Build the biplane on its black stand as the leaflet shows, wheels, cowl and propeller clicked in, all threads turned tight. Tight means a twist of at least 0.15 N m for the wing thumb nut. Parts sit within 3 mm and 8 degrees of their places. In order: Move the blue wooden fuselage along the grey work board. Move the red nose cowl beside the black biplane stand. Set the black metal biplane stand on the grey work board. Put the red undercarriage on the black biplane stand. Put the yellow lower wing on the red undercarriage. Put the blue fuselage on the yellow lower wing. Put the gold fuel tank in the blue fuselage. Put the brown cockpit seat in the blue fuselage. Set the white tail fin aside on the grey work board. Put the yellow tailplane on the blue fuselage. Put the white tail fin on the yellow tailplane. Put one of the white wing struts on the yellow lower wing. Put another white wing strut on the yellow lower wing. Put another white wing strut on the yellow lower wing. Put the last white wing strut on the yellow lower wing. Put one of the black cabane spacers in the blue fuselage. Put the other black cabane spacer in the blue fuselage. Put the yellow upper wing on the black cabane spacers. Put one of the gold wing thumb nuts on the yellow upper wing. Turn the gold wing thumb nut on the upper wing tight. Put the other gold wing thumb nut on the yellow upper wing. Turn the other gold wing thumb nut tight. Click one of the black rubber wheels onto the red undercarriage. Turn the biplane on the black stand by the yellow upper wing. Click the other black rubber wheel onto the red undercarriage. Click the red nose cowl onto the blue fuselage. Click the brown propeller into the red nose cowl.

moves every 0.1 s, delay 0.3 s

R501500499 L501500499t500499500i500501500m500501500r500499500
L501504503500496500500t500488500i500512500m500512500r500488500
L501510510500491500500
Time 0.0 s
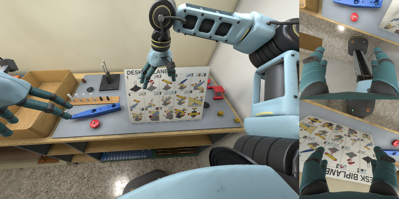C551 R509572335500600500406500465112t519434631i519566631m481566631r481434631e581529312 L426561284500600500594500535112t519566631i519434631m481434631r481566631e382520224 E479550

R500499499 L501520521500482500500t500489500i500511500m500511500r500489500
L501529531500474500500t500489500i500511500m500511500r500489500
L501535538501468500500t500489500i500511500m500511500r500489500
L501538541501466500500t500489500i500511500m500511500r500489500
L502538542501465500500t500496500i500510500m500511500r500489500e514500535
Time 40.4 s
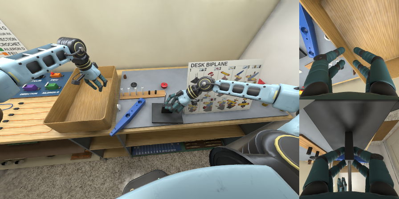C551 R527621335435576499499498400011t519487629i519514630m481514630r481487630e614554283 L432599354506599511409500542019t519518631i519482631m481482631r481518631e412538272 E479550

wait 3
R499498497t500518491i500472484m500472484r500528484
Rt500502499i500497499m500497499r500503499
Rt500498500i500502500m500502500r500498500
Rt500496500i500504500m500504500r500497500
Rt500491501i500510500m500510500r500491500
Rt500481501i500518500m500518500r500481500
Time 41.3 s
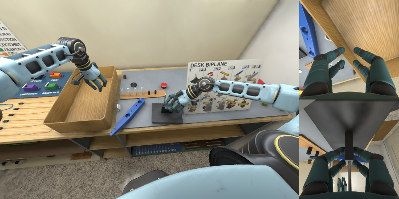C551 R527621335435576500499499400015t519484630i519515631m481515631r481484631e614554284 L431599354506599511409500542019t519518631i519482631m481482631r481518631e411538273 E479550

Rt500485501i500515500m500515500r500483500
Rt500492500i500509500m500509500r500490500
R500500499r500497500
hold
hold
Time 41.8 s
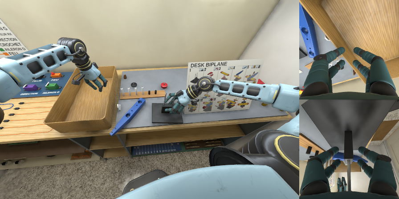C551 R527621335435576500499499400047t519467631i519531631m481531631r481468631e614554284 L432599354506599511409500542019t519518631i519482631m481482631r481518631e412538273 E479550

hold
hold
hold
R499500500
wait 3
R507494499
R514487500
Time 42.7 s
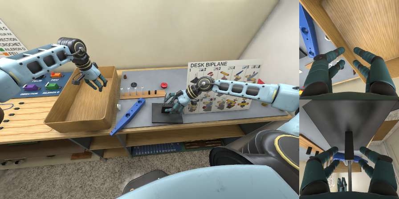C551 R527621336435576500499498400049t519467631i519532631m481532631r481467631e614554284 L432599354506599511409500542019t519518631i519482631m481482631r481518631e412538273 E479550

R522468499501500500500
R524450499
R518436498
R510431498
R503435498
R500443498
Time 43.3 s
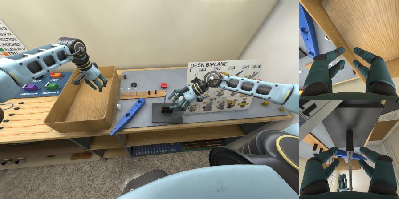C551 R535609336435576501498499400049t519467631i519532631m481532631r481467631e618552276 L432599354506599511409500542019t519518631i519482631m481482631r481518631e412538273 E479550

R499456498
R499468498
R499481498
hold
hold
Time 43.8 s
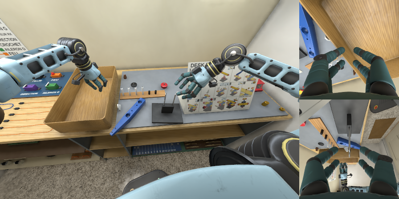C551 R537586336435576501498499400049t519467631i519532631m481532631r481467631e618550274 L432599354506599511409500542019t519518631i519482631m481482631r481518631e412539273 E479550

hold
hold
B501497498
B504489492
B507477483
B511465474
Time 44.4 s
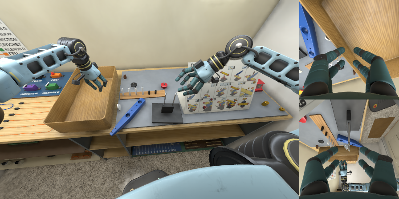C551 R536582335435576500499499400049t519467631i519532631m481532631r481467631e618550275 L432599354506599511409500542019t519518631i519482631m481482631r481518631e412538273 E479550

B514456467
R506501502 B516449462
B516445460
B516444459
B516446460
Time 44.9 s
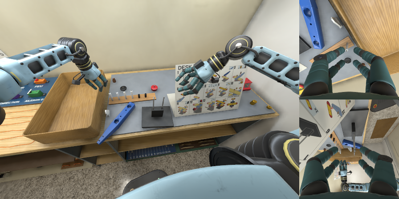C550 R537582336435576500499499400049t519467631i519532631m481532631r481467631e619550275 L432599355506599511409501542019t519518631i519482631m481482631r481518631e414539274 E479550

B515451463
B512459469
R497499498500500500500 B509469477
R496498496 B506480485
hold
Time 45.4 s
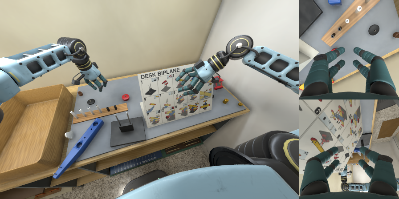C551 R536582335435576500499499400049t519467631i519532631m481532631r481467631e619550274 L431599354505599511409500542019t519518631i519482631m481482631r481518631e413538274 E479550

hold
hold
hold
hold
hold
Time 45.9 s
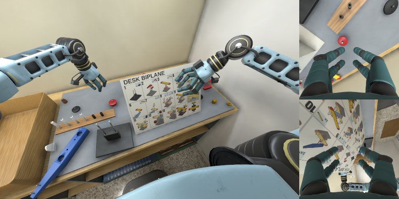C551 R536581335435576500499499400049t519467631i519532631m481532631r481467631e618550275 L431599354506599511409500542019t519518631i519482631m481482631r481518631e411538273 E479550

hold
hold
hold
R502487501499502499500t500488500i500513500m500513500r500488500
R507473505498506497500t500480500i500521500m500521500r500480500
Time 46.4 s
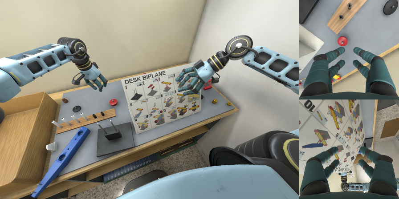C551 R536582335435576500499499400049t519467631i519532631m481532631r481467631e618550274 L431599354505599511409500542019t519518631i519482631m481482631r481518631e412538273 E479550

R514455511496510495500
R520444517495514493500i500511500
R530449527494518491500
R540462537494521490500
R549479544494522490500
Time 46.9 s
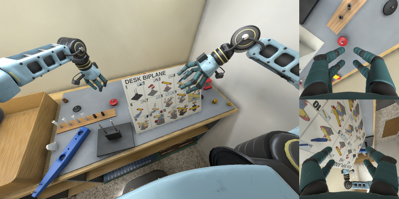C551 R540572338438578503491496401085t519449631i519550631m481550631r481449631e617549278 L432599354506599511409500542019t519518631i519482631m481482631r481518631e412538273 E479550

R553490547494523491500
R555497548495523492500
R555499549496523492500
R555499549498524492500
R555499549498524492500e480490526
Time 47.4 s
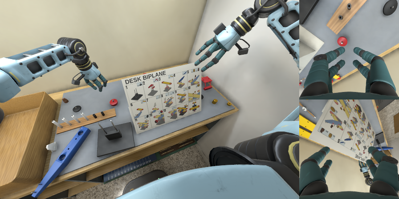C551 R560559356451586512460490409089t519447631i519553631m481553631r481447631e612547288 L432599354506599511409500542019t519518631i519482631m481482631r481518631e412538273 E479550

R555499549499524492500e477486526
R555501548500524492500e473485528
R554509547501525493500
R549521543502524494500
R538540533502520494500
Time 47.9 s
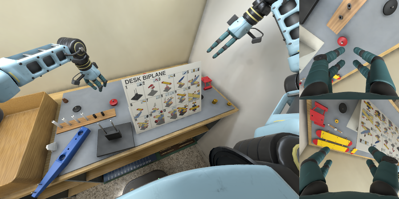C551 R585559378466591522430491429090t519447631i519553631m481553631r481447631e603543299 L432599354506599511409500542019t519518631i519482631m481482631r481518631e412538273 E479550

R527557522502516495500
R517568513502512496500
R512573508502510497500
R509575506502508498500
R508574505502508499500
